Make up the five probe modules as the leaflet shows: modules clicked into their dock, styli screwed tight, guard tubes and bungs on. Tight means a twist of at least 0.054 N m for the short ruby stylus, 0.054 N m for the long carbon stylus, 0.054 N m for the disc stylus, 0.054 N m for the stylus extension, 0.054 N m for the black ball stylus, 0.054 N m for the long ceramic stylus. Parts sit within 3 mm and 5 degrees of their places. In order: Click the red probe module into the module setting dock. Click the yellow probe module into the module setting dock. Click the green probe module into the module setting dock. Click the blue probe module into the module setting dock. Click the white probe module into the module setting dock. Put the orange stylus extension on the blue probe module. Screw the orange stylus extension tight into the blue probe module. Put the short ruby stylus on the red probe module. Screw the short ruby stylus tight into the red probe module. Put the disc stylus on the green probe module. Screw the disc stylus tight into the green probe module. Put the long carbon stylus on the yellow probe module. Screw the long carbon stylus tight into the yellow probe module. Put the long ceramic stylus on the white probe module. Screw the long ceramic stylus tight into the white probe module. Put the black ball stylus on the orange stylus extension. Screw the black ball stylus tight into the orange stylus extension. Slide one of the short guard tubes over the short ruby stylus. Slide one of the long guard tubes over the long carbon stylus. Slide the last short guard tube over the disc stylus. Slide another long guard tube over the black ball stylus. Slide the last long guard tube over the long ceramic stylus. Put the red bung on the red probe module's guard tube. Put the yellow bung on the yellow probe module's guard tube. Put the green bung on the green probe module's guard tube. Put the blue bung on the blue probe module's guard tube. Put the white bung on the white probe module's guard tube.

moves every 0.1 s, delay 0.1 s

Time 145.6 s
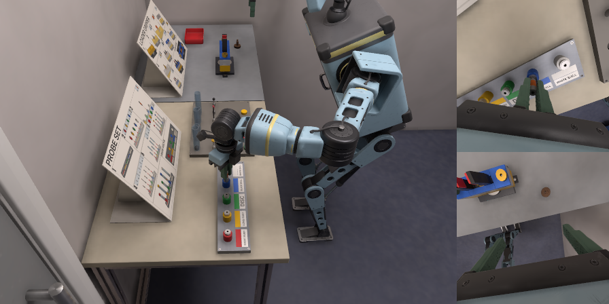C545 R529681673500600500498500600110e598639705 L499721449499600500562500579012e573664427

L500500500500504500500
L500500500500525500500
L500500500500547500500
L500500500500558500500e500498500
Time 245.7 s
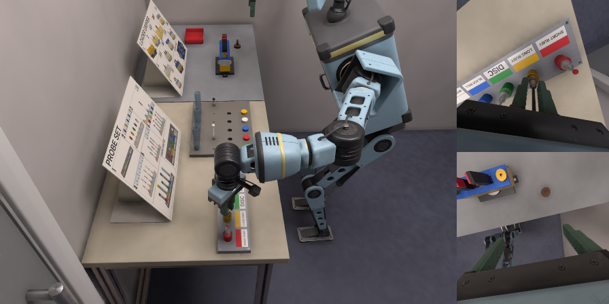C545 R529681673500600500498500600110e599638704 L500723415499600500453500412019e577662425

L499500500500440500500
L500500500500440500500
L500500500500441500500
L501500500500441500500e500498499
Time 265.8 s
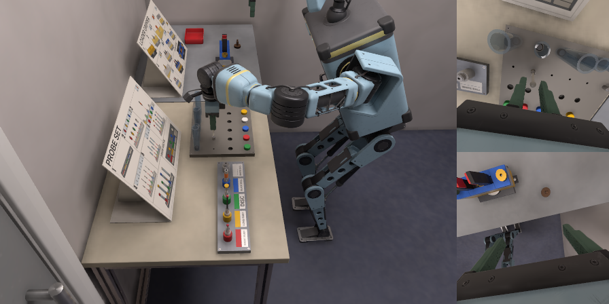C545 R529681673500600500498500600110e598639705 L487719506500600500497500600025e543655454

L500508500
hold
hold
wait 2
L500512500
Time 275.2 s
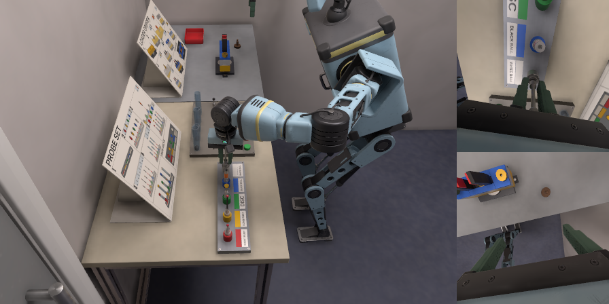C545 R529681673500600500498500600110e599638704 L498723466499600500401499486018e567657431

L500500500501440500500
L500500500500441500500
L500500500500441500500
L500500500500440500500e499498501
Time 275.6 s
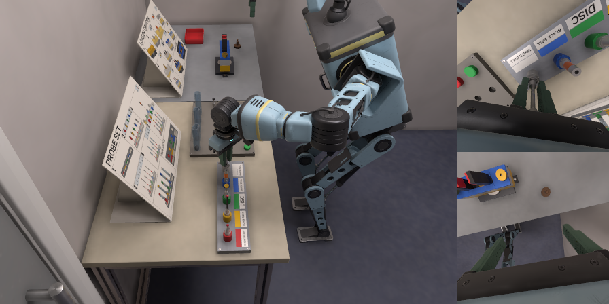C545 R529681673500600500498500600110e599638704 L498723466499600500448500414018e567656431

L500500500500440500500
L500499500500440500500e500495501
L500500500501441500500
L500500500501441500500
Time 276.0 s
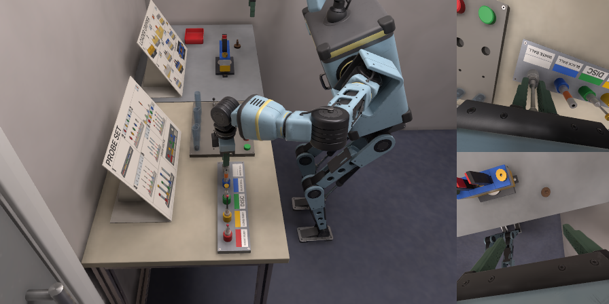C545 R529681673500600500498500600110e599638704 L498723466499600500534500406018e567654431

L500501500500440499500e498497502
L500500500500440499500
L500500500500441500500
L500500500500441500500e500496501
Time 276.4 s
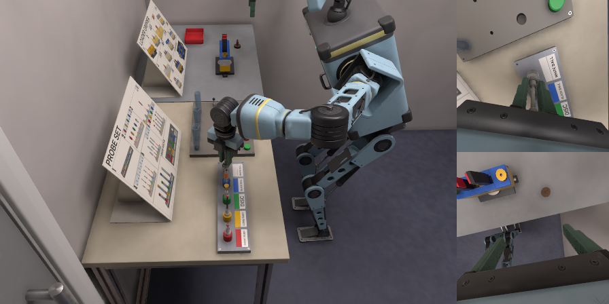C545 R529681673500600500498500600110e599638704 L498723466500600501594500466018e567654432

L500500500500440500500
L500500500500440500500
L500500500500445500482e500496501
L500500500500465500500
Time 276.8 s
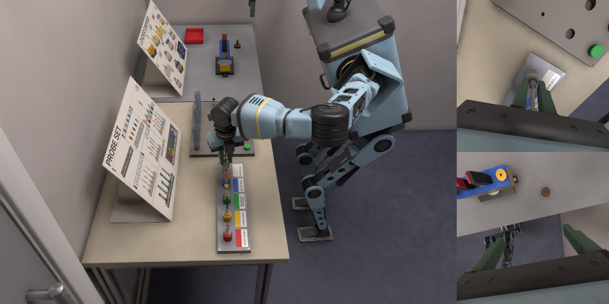C545 R529681673500600500498500600110e599638704 L498723466499600500586500551018e567652432

hold
hold
L500500500500504500500
L500500500500524500500e500508498
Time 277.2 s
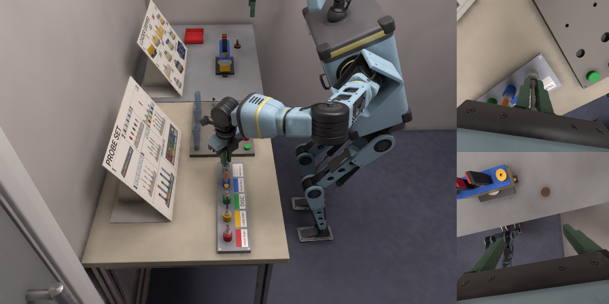C545 R529681673500600500498500600110e599638704 L498723466500600500574500567011e567652432

L500500500500547500500
L500500500500558500500
L500500500500559500500
L500500500500559500500
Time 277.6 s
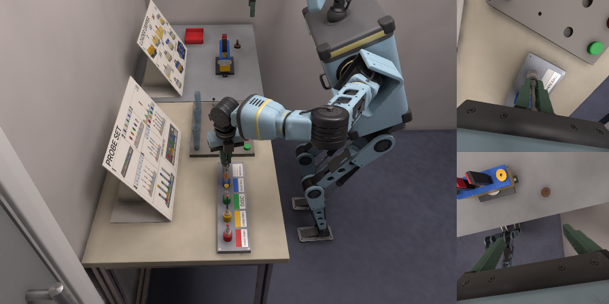C545 R529681673500600500498500600110e599638704 L498723466500600500600500506011e567655431

L500500500500560500500e502500499
L500500500500560501500
L500500500500559501500
L500500500500559500500
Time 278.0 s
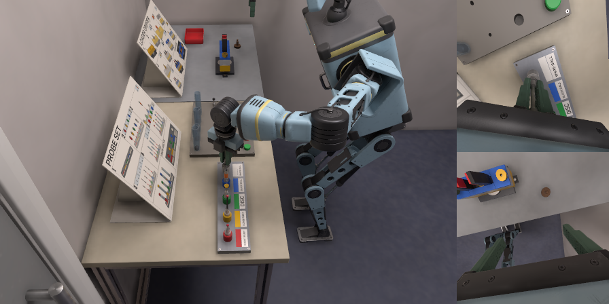C545 R529681673500600500498500600110e599638704 L498723466499600501568501427011e567656431

L500500500500560500500e500501500
L500500500500560500500
L500500500499559501500
L500500500500559501500e500501500
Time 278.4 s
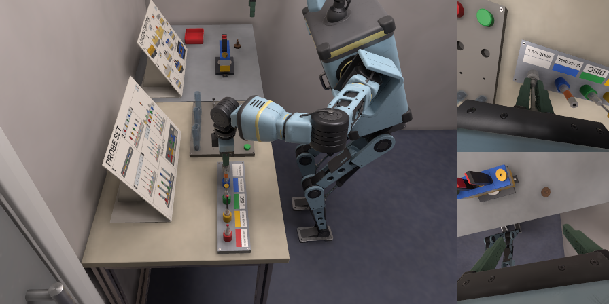C545 R529681673500600500498500600110e599638704 L498723466500600501486500401011e567657431

L500500499500560500500
L500500499499560500500
L500500500499559500500
L500500499500559500500e501501500
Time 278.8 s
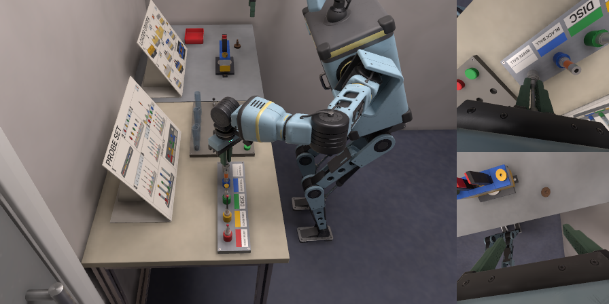C545 R529681673500600500498500600110e599638704 L498723466499600500415500447011e567658431

L499500499500560500500
L499500499500560500500
L499500500499560501500e500500499
Re499504501 L500500500499559501500
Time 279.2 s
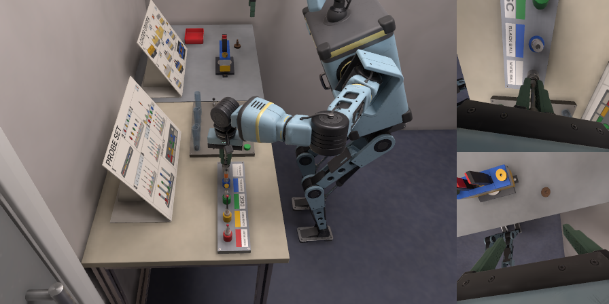C545 R529681673500600500498500600110e599638704 L498723466500600501405499533011e567659431

L499500499499559501500
L499500499500560500500e500501499
L499500499500560500500
L499500500499560501500
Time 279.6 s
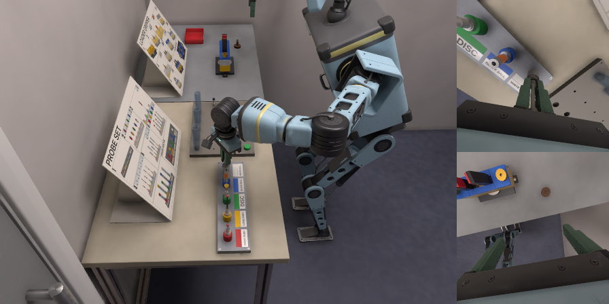C545 R529681673500600500498500600110e598639705 L498723466500600501465499594011e567659430

L499500500499555501500e499500500
L499500500500535501500
L499500500500513500500
hold
